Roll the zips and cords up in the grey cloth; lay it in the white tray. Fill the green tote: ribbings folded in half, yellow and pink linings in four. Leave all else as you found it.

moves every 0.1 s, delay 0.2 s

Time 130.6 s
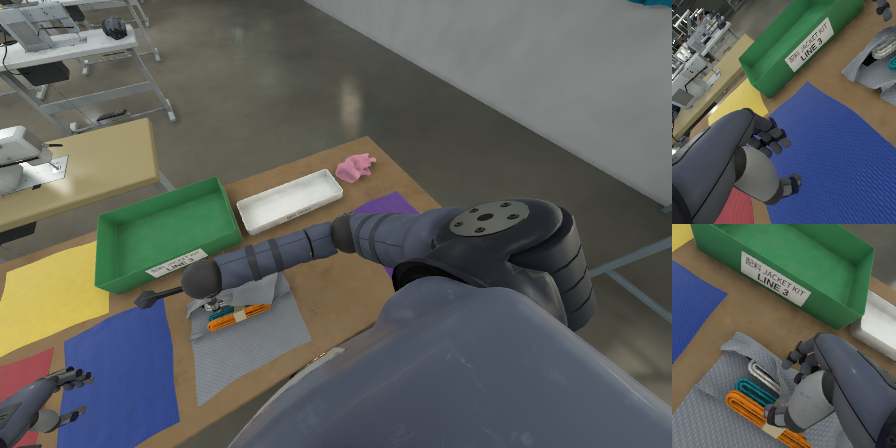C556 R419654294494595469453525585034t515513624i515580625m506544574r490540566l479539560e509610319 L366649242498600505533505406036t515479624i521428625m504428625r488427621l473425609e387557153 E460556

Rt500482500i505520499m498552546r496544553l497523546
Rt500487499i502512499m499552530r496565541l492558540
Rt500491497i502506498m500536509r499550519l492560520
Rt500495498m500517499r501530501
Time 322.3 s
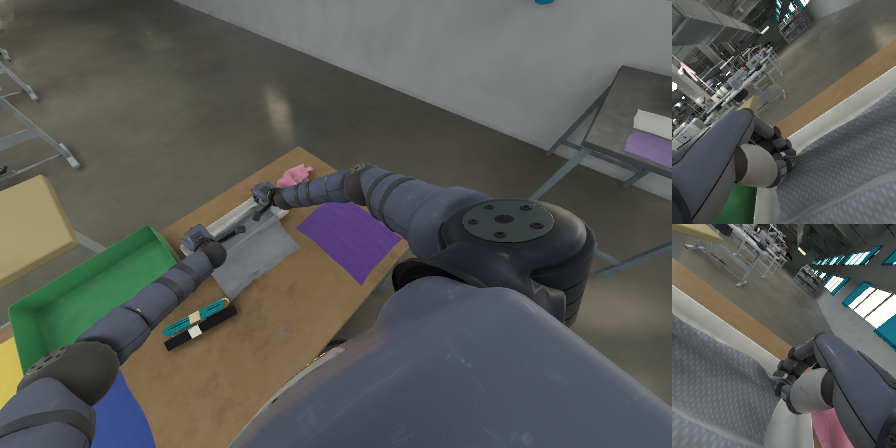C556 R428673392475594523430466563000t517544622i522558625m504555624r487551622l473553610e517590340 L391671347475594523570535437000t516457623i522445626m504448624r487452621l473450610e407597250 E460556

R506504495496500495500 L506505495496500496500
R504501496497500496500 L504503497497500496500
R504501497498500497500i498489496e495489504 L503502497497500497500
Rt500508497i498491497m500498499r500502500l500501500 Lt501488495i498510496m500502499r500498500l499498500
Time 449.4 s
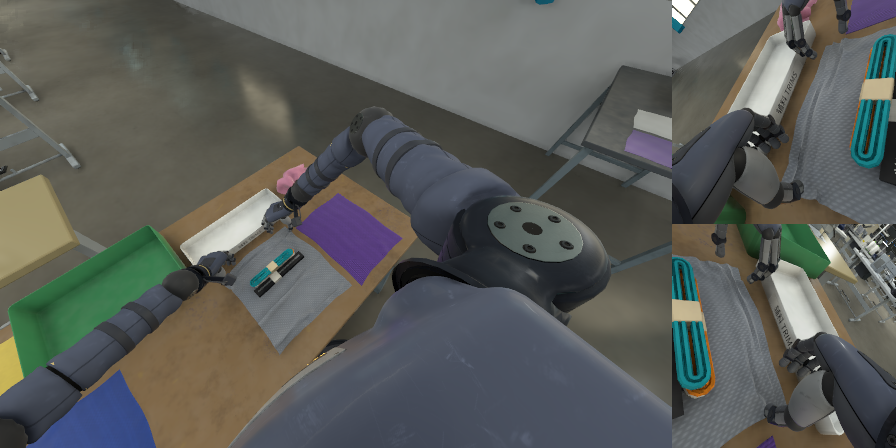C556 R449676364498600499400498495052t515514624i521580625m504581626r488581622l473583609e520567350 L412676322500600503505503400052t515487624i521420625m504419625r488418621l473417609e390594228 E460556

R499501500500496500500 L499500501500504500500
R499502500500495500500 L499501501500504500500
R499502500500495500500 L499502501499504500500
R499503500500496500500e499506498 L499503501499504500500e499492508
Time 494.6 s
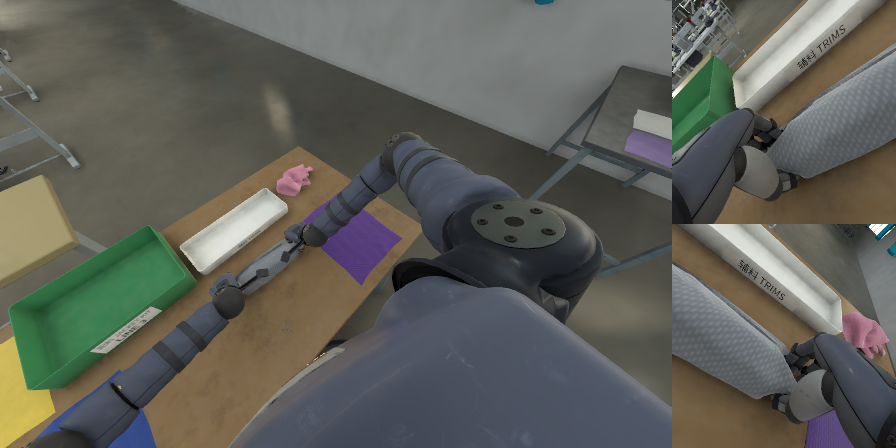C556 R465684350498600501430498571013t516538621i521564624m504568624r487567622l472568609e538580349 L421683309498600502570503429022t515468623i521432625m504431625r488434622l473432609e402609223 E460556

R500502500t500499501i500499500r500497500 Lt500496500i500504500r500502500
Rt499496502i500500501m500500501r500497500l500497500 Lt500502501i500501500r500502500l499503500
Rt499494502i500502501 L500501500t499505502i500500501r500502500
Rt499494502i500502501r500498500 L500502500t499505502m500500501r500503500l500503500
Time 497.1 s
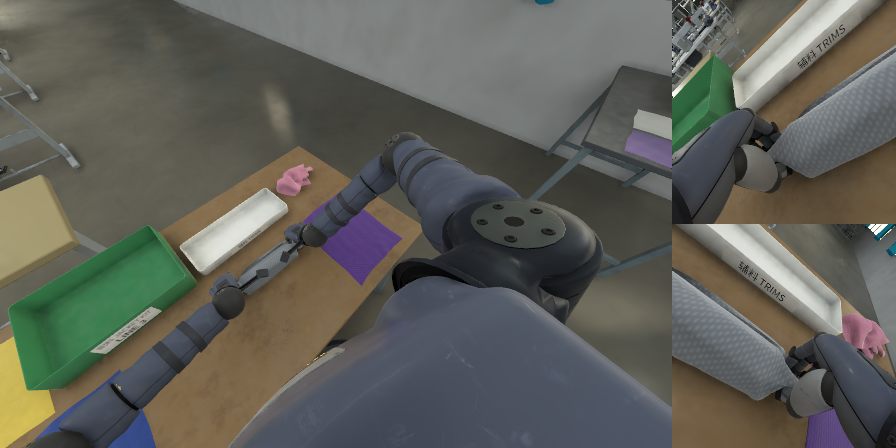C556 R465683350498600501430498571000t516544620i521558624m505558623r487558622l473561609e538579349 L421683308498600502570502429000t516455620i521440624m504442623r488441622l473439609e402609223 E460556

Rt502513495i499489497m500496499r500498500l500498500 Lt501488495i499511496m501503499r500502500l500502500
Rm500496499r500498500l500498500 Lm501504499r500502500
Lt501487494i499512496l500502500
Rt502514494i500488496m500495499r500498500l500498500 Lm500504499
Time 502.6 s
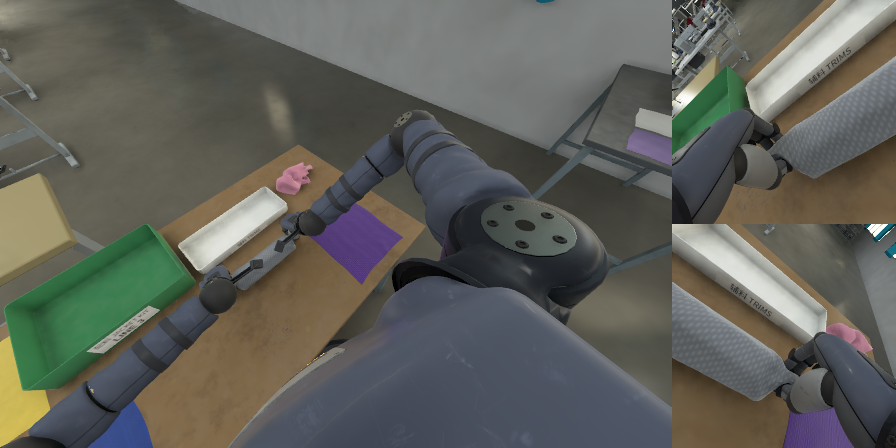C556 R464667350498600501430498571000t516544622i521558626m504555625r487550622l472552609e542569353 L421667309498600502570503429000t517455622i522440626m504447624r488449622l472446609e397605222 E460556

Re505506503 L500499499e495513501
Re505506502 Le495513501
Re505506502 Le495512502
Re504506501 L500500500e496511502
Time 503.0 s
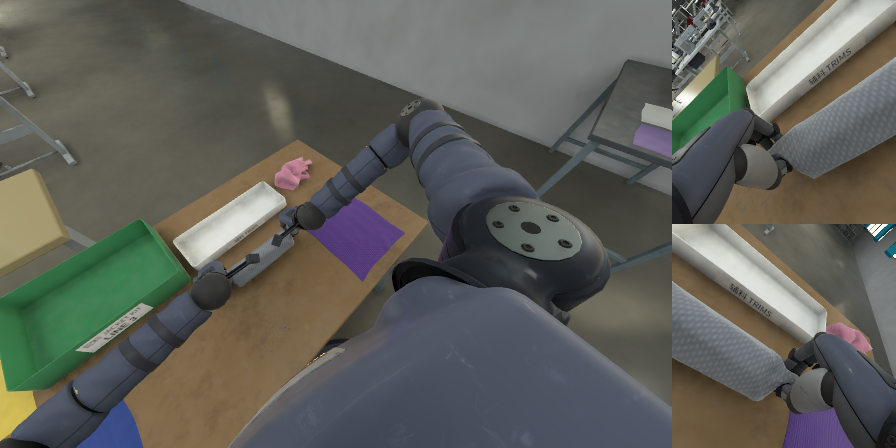C556 R464659350498600501430498571000t516544622i521558626m504555625r487550622l472552609e544563354 L421659308498600502570503429000t517455622i522440626m504447624r488449622l472446609e394602223 E460556

R500500500e503504501 Le498508502
Re500504500
hold
hold
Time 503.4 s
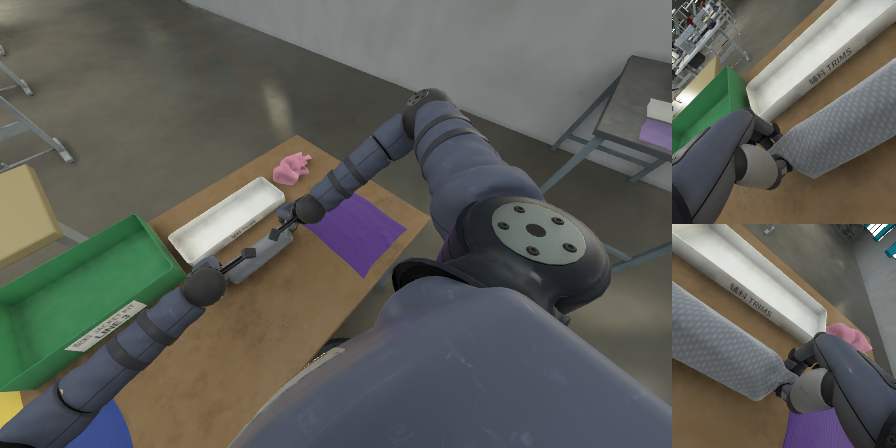C556 R464654350498600502430498571000t516544622i521558626m504555625r487550622l472552609e545560354 L421653308498600502570503429000t517455622i522440626m504447624r488449622l472446609e393600223 E460556

hold
hold
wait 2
R499499502 L499499501
R496498504 L497498503
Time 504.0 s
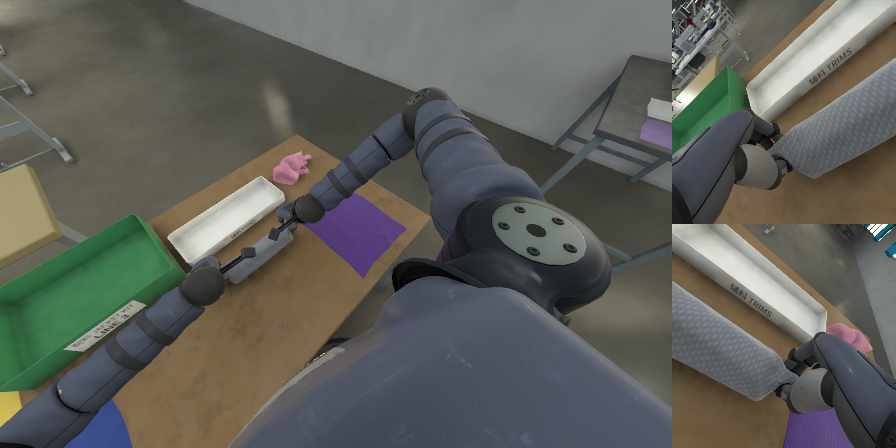C556 R464653350498600502430498571000t516544622i521558626m504555625r487550622l472552609e545560354 L421653308498600502570503429000t517455622i522440626m504447624r488449622l472446609e393600223 E460556

R494497507 L494497506
R493498509 L493498509
R491498511 L491498511
R489497513 L490497513
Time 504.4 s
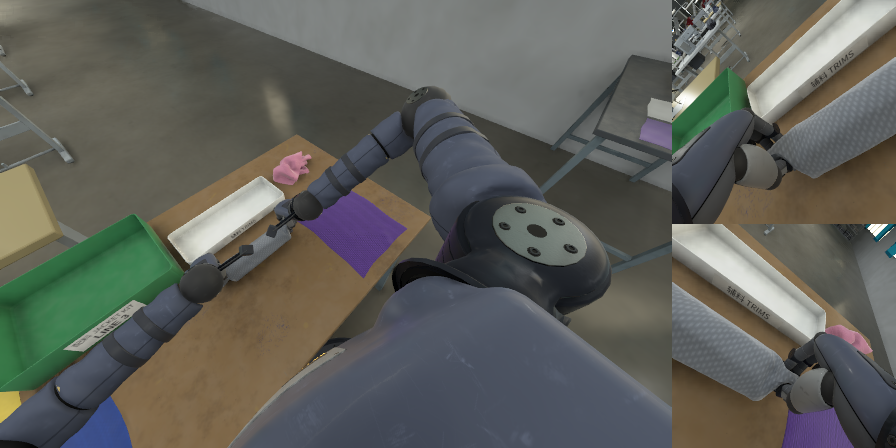C556 R462653353498600501430498571000t516544622i521558626m504555625r487550622l472552609e544559354 L419653311498600502570502429000t517455622i522440626m504447624r488449622l472446609e393600224 E460556

R488497516 L488498515
R486498517501500500500e489495501 L488499516
R486500517501500501500e487497500 L487500517501499501500e500495510
R486500518501499501500 L486499517
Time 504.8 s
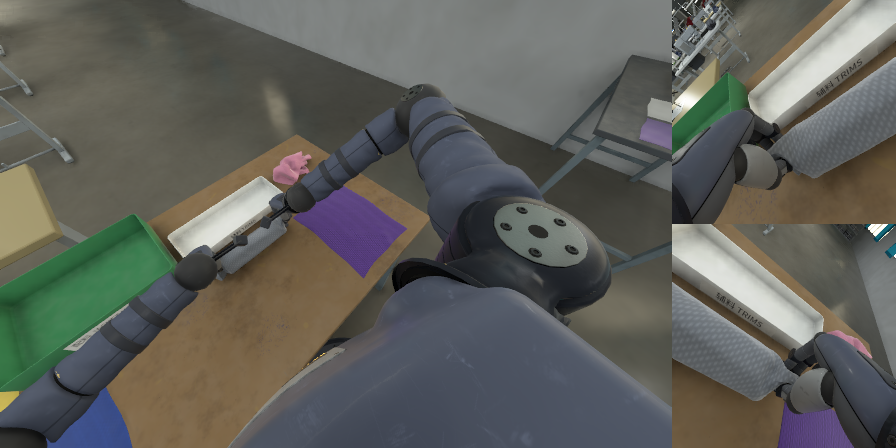C556 R456651360498600502430497571000t516544622i521558626m504555625r487550622l472552609e540557355 L414651318498600502570502429000t517455622i522440626m504447624r488449622l472446609e393598228 E460556

R486500518501499501500 L487499517501499501500
R487500517501500501500 L488500516502500501500
R486500516502500501500 L487500516502500502500
R485500517502499502500 L486500516
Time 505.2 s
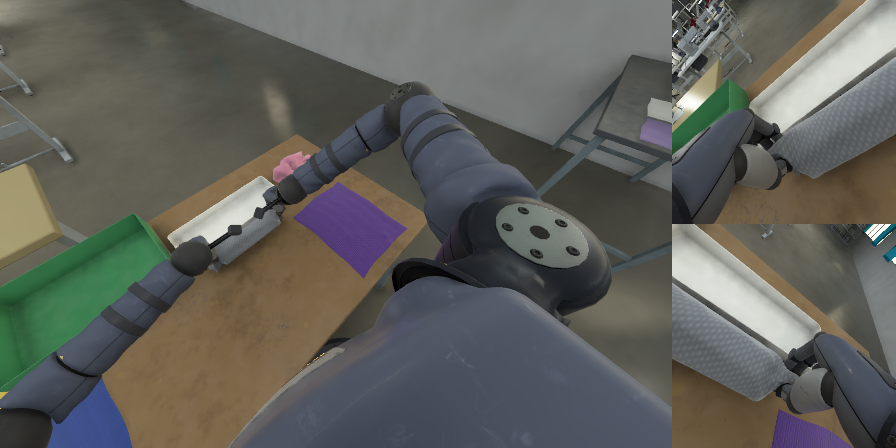C556 R451652367497600503429496570000t516544622i521558626m504555625r487550622l472552609e535558354 L409652325497600503571505430000t517455622i522440626m504447624r488449622l472446609e394597232 E460556

R485500516e486499499 L486500516501499501500
R485500516501499501500 L485500515502499501500e502496509
R484499516501499501500 L485500515502499501500e502494509
R484499516502500502500 L484500515502499502500
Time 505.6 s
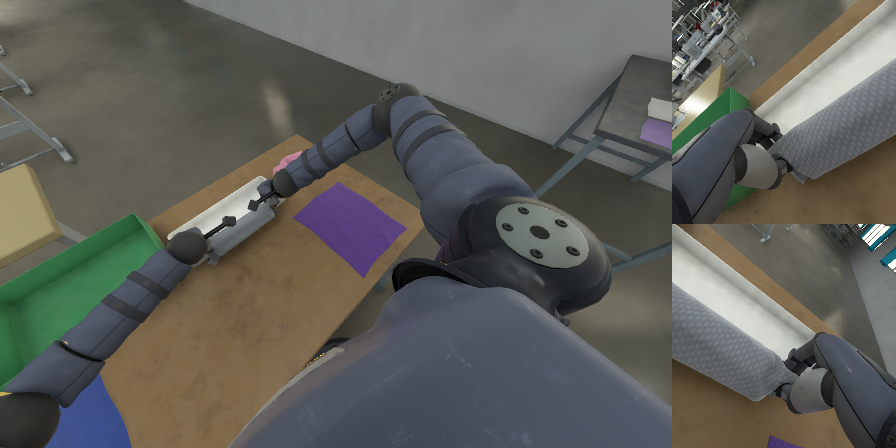C556 R444652374495600505428493569000t516544622i521558626m504555625r487550622l472552609e529557354 L403652331495600505572507430000t517455622i522440626m504447624r488449622l472446609e395595236 E460556

R485501516 L485502514
R484501516501499501500 L485500515501499501500
R484501516501499501500e486507496 L485500515501499501500
R484501515e489510495 L484501514
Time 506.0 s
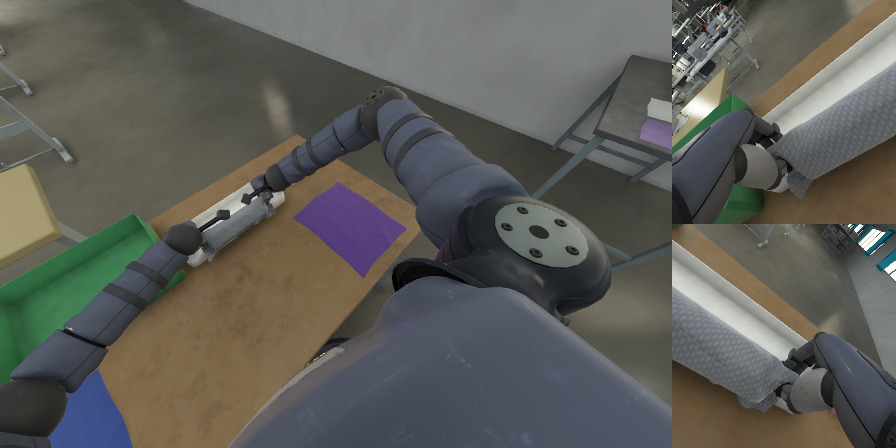C556 R437652381493600506428491569000t516544622i521558626m504555625r487550622l472552609e523559352 L396653338493600506572509432000t517455622i522440626m504447624r488449622l472446609e397594240 E460556

R485504514 L486505513
R486508513 L487509512
R487511511 L488512511
R488512510 L489511510
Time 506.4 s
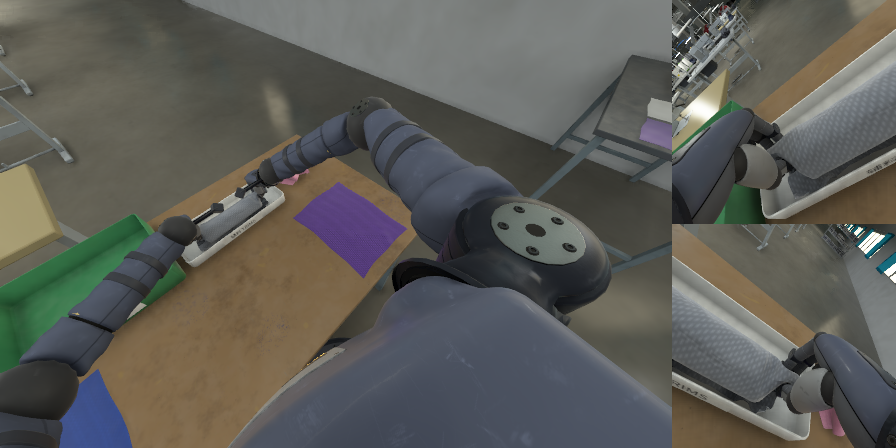C556 R431655388493600507428490568000t516544622i521558626m504555625r487550622l472552609e516563350 L390655344493600507573510432000t517455622i522440626m504447624r488449622l472446609e400593245 E460556

R490512508e487516491 L491510508
R492509507e490516492 L492509507
R494507506e491513493 L494507505
R495506505e492512494 L495506504
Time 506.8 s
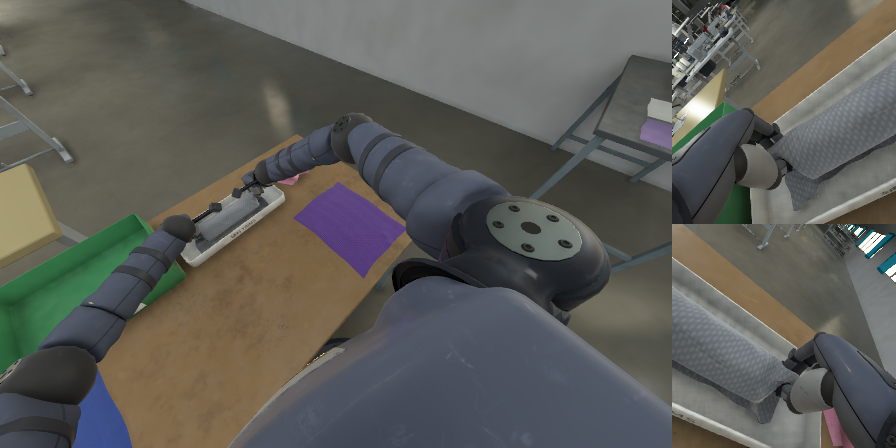C556 R426660392493600507428490568000t516544622i521558626m504555625r487550622l472552609e510569346 L385660348493600507573510432000t517455622i522440626m504447624r488449622l472446609e403593249 E460556

R496505504 L496505503
R497504503 L497503503
hold
hold
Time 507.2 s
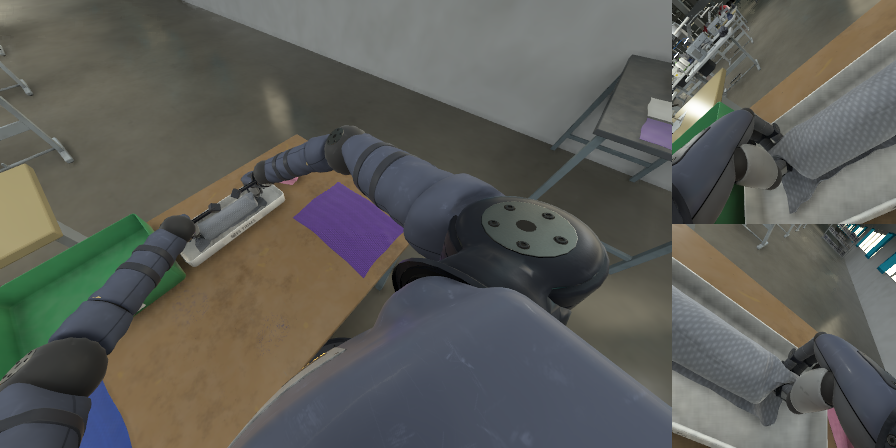C556 R425662393493599507428490568000t516544622i521558626m504555625r487550622l472552609e507573344 L384662349493599507573510432000t517455622i522440626m504447624r488449622l472446609e405593251 E460556

hold
hold
hold
R499500500
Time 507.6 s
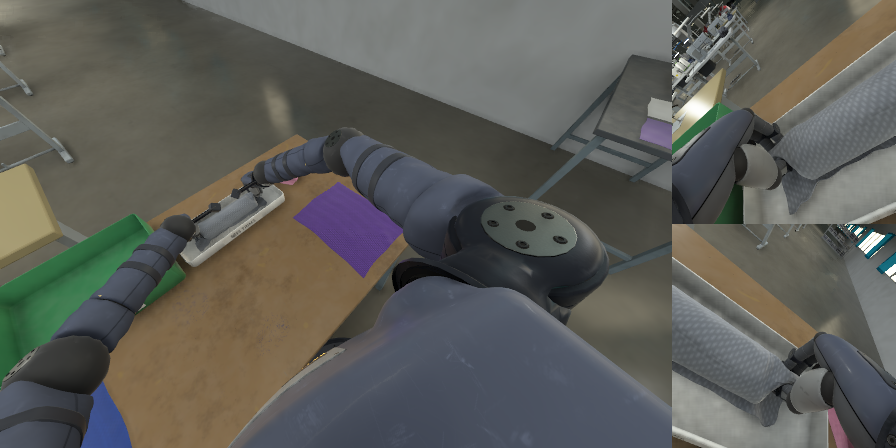C556 R425662393493599507428490568000t516544622i521558626m504555625r487550622l472552609e507573344 L384662350492599507573510432000t517455622i522440626m504447624r488449622l472446609e406593252 E460556

L500501500
R500502499 L500502500
R501504499 L500504499
R501505500 L501505499
R500505500 L501505500
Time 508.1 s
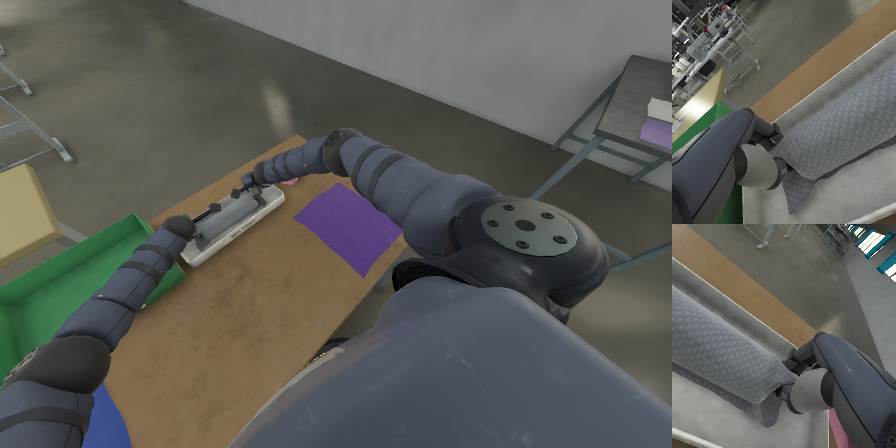C556 R425662393493599507428490568000t516544622i521558626m504555625r487550622l472552609e506574343 L384662350492599507573510432000t517455622i522440626m504447624r488449622l472446609e406593252 E460556

R500504499 L500504500
hold
L500502499
R500501501
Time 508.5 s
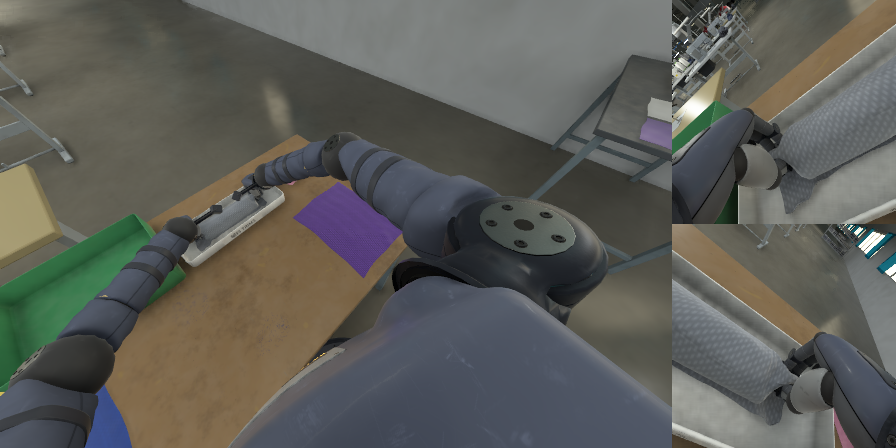C556 R425664393492599507428490568000t516544622i521558626m504555625r487550622l472552609e506575343 L384664350492599507572510432000t517455622i522440626m504447624r488449622l472446609e406594252 E460556

hold
R500501500
hold
Rt502516493i499486495m500495498r500501500l500501500 Lt500485494i498514495
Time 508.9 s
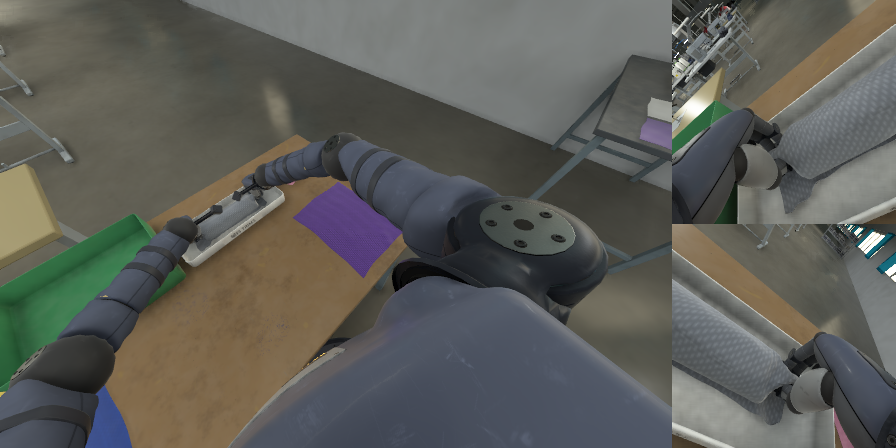C556 R425664393492599507428490568000t516544622i521558626m504555625r487550622l472552609e506575343 L384664350492599507572511432000t517455622i522440626m504447624r488449622l472446609e407594252 E460556

Rt500506498i499492497m500499499r500504500l500504500 Lt499495498i498509497m500500499r500496500l500497500
R501501500t499492501i500502499m500506500r500506499l500508500 L500502499t498510502i499500499m500492501r500493499l499492500
R501501499t499487502i500505499m500508500r500511500l500511500 Lt498514502i499497499m500491501r500493499l500490500
Rt499486502i500506500m500508501r500510500l500508500 L500502499t498515502m500491501r500492500l500492500
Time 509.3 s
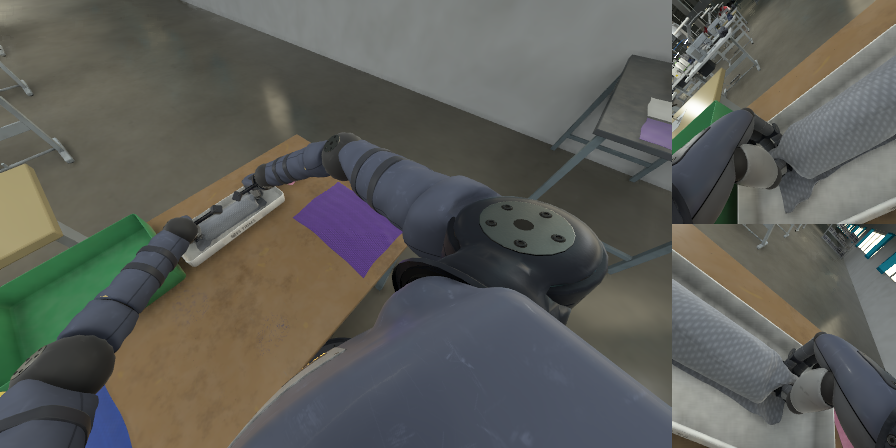C556 R425664393493599507428490568000t516543622i521558625m504556625r487553622l472556609e506575343 L384664350492599507572511432000t516456622i521441626m504445624r488445621l472444609e407594252 E460556

Rl500506500 Lm500496500r500494501l501495500
Rt500496501m500501501 Lt500505501m500499500
Rt500497501i500500501 L500500499
Rt500494501i500503500m500503500r500504500l500504500 Lt500507501i500497500m500497500r500496500l500496500
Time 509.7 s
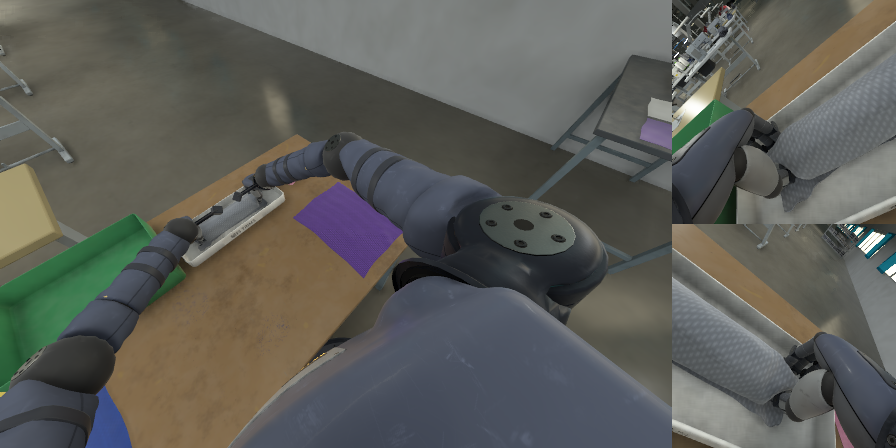C556 R425664393493599507428490568017t515531624i521563625m504563626r487563622l472565609e506575343 L384664349492599507573510432017t515469624i521437625m504437625r488437622l473435609e407594252 E460556

Rt500493500 Lt500507501r500496500
L501501499t500508501
R501500499t500494500
Rt501491500i500504500m500504500r500504500l500504500 Lt500510500i500496500m500496500r500496500l500496500
Lt500511500
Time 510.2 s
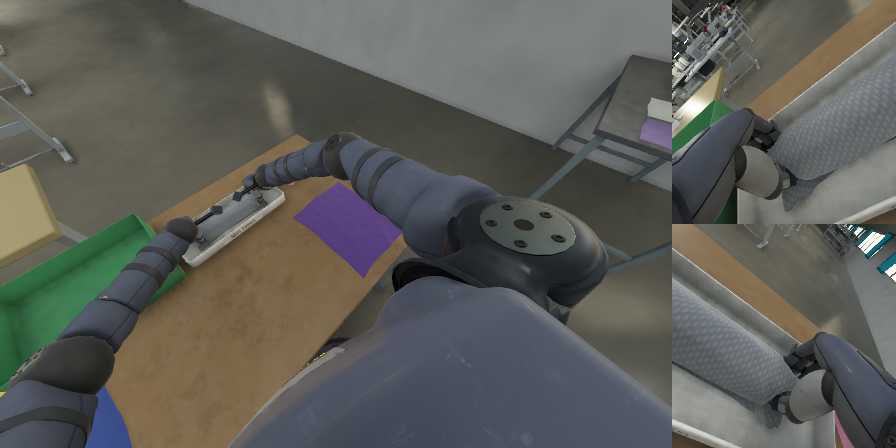C556 R425664393493599507428490568024t515527624i521566625m504566626r487567622l472569609e506575343 L384664349492599507573510432023t515472624i521434625m504434625r488433622l473431609e406594251 E460556

Rt500493500 Lt500511500
hold
Rt500493501i500504500m500503500r500504500l500504500 L501501499t500510500i500496500m500496500r500496500l500496500
R501501500 Lt500510501
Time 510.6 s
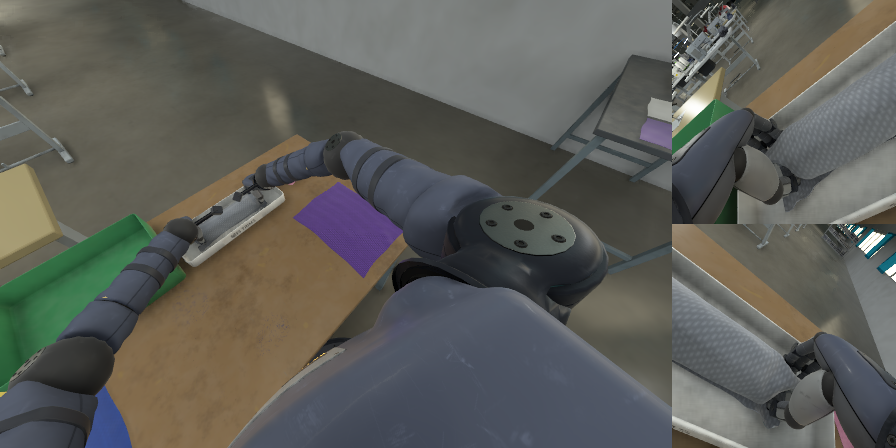C556 R425664393493599507428490568034t515521624i521570625m504570626r487570622l473572609e507575343 L384664349492599507573510432033t515478624i521431625m504430625r488430622l473428609e406594251 E460556

R501501499t500491500i500506500m500506499r500506500l500506500 Lt500512500i500494500m500494500r500494500l500494500
Lt500511501
R501501499t500492500m500503500 L502501499
Lt499507501
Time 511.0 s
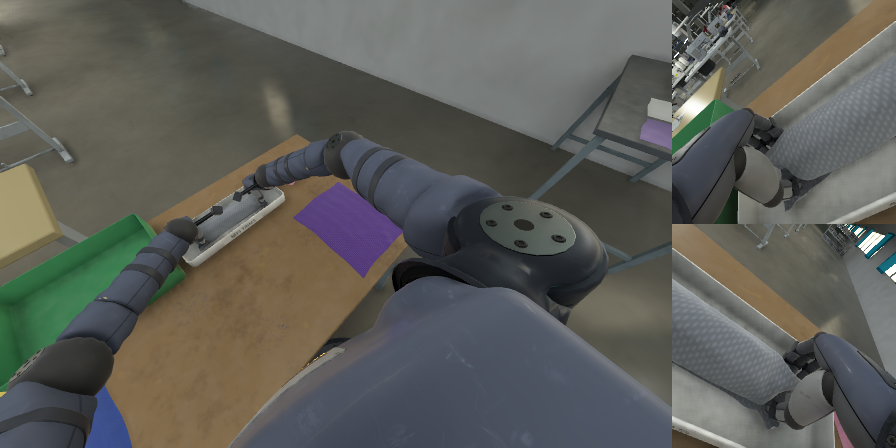C556 R425664393493599507428490568042t515517624i521575625m504574625r487575622l473577609e507575343 L384664349493599507573510432043t516484624i521426625m504425625r488425622l473423609e406594251 E460556

Rt499494500i500501500m500501500r500501500l500501500 Lt499506500i500498500m500499500r500499500l500499500
Rm500501500
R501500500t499494500i500502500m500502500r500502500l500502500 L500501499t499506500i500498500m500498500r500498500l500498500
R501497500 L500498499
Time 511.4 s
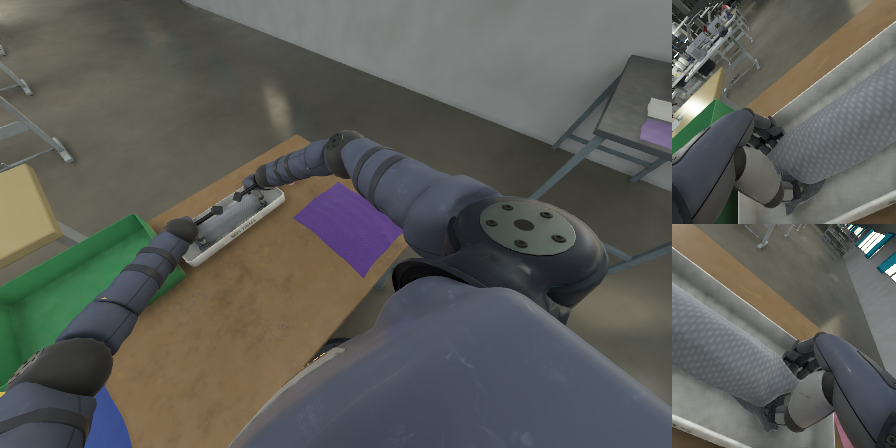C556 R425664392493599507428490568048t515514624i521577625m504577625r487577622l473579609e507574344 L385664349493599507573510432049t515487624i521423625m504423625r487423622l473421609e406594251 E460556

R501492501t499495501 L500493499t499505500
R501487502t500501501 L499488499t499500500
R502484502t500505500 L498483499t500495500e490492496
R501481502t500506500 L498481498t500493500
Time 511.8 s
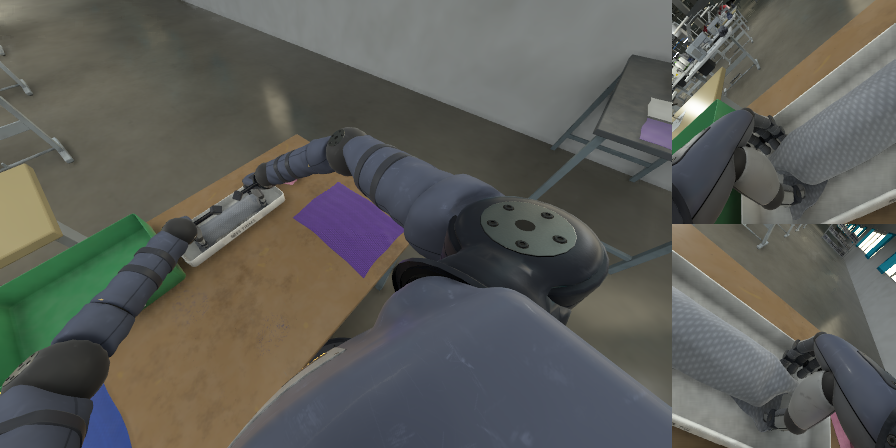C556 R426661393493599507428490568054t515509625i521578625m504578625r487579622l473581609e509572345 L384661348492599507573510432055t515492624i521422625m504422625r487421622l473419609e404594250 E460556

R502479501t500504500 L499478498
R502477500 L500478497
R503477499 L501477498
R503479498 L503479498
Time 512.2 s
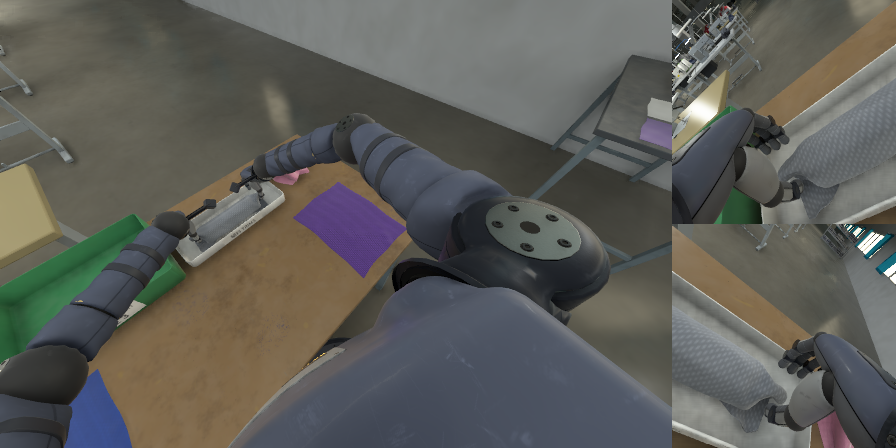C556 R427653393493599507428490568049t515515625i521578625m504578625r487579622l473581609e513566348 L384653347492599507573510432049t515485624i521422625m504422625r487421622l473419609e400590248 E460556

R503485497 L503485498
R501493498 L502493498
hold
hold
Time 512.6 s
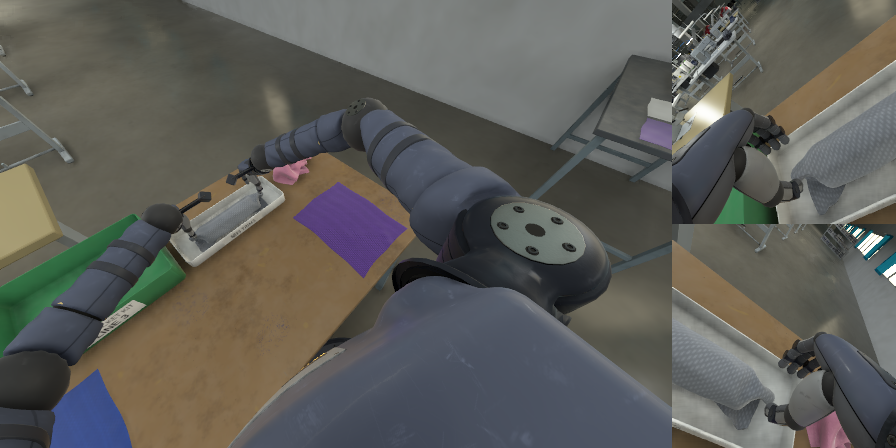C556 R428646392492599507428490568048t515515625i521578625m504578625r487579622l473581609e516562350 L385646347492599507573510432048t515485624i521422625m504422625r487421622l473419609e397589246 E460556

hold
R504495498t500499500i500501500m500501500r500501500l500501500 L501496496t500501500i500499500m500499500r500499500l500499500
R508490495500501500500t500497500i500503500m500503500r500503500l500503500 L503491491500501500500t500502500i500497500m500497500r500497500l500497500
R512484492 L504486484
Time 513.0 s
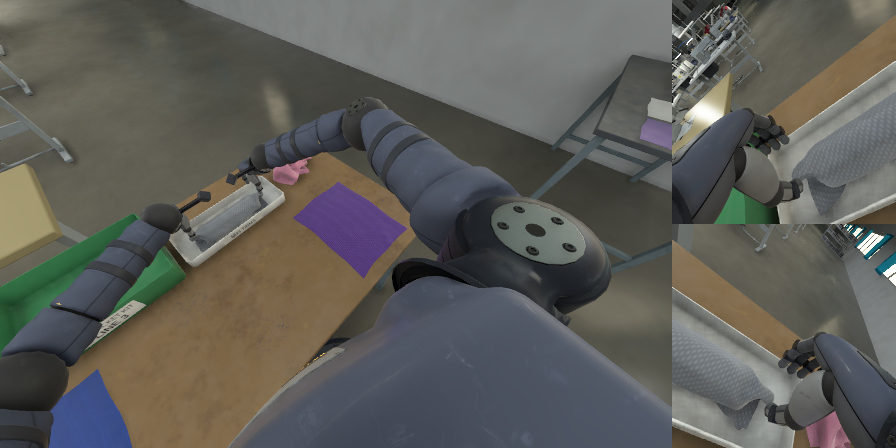C556 R428646392493599507428490568049t515515625i521578625m504578625r487579622l473581609e517562350 L385646346492599507573510432049t515485624i521422625m504421625r487421622l473419609e397589245 E460556

R516481488500501500500t500496500i500504500m500504500r500504500l500504500 L506482479500502500500t500504500i500496500m500496500r500496500l500496500e483494481
R521477484500502500500t500496500i500504500m500504500r500504500l500503500e527483508 L507480473500502500500t500504500i500496500m500496500r500496500
R526477479500502500500m500504500l500503500e533482507 L508479468500502500500l500497500
R530480475500502500500t500497500i500503500m500503500r500503500l500502500e536484505 L508481464500502500500t501503500i500497500m500497500r500497500
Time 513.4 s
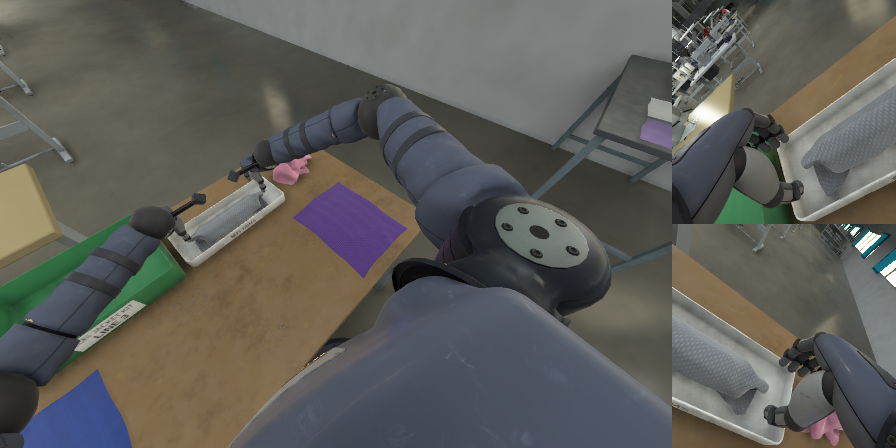C556 R435638387493599507429490570057t515511625i521583625m504583625r487583622l473586609e527556353 L387639337492599507571511430056t514489624i521418625m504417625r487417622l473415609e390587237 E460556

R531484474500502500500t500497500i500503500m500503500r500503500 L508483461500503500500t501503500i500497500m500497500r500497500l500497500
R532487473499502500500l500502500 L508486460
R532490472499502499500t500497500i500502500m500502500r500502500l500503500 L507489460499502499500t500503500i500498500m500498500r500498500l500500501
R532490473499502499500e530494499 L507489460499503499500l500499500
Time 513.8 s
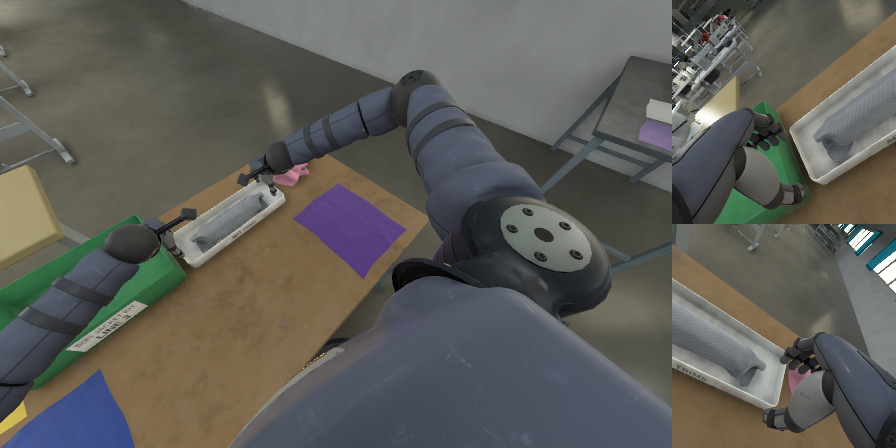C556 R448632377492599508432489572064t515508625i521586625m504586625r487587622l473588609e542553355 L390633321492599508569511428063t515492624i521414625m504414625r487413622l473411609e383586223 E460556

R532491473499502499500t500498500i500502500m500502500r500502500l500502499e529494498 L507490460t500503500i500498500m500498500r500498500l500498499
R532493472499502499500e529497497 L507491459499502499500t500502500
R532493472499502499500t500498500i500502500m500502500r500502500e529498496 L506492460499502499500t500502500i500498500m500498500r500498500l499497499
R530496473499502499500e525500495 L506495462499502499500
